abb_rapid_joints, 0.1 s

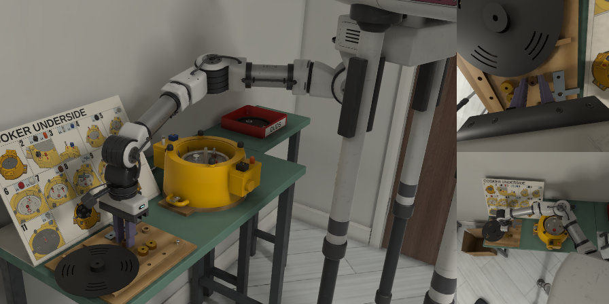R joints -36 91 -108 77 -85 73 7, 410 574 786, 0 1 -100, 96 27 0, 23. Torso joints 635. Base. Camera -462 1044 1447, 68 -61 -41, -65 -76 4
MoveAbsJ [-36.2,91.0,-107.6,77.1,-84.9,72.5,6.9], vmax, fine, tool0;
g_MoveTo 22.5;
Set_torso [634.7];
Set_base [0.0,0.0,0.0];

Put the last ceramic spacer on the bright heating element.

MoveAbsJ [-36.3,91.0,-107.6,77.1,-84.9,72.6,6.8], vmax, fine, tool0;
g_MoveTo 0.0;
Set_base [-0.1,-0.2,0.0];
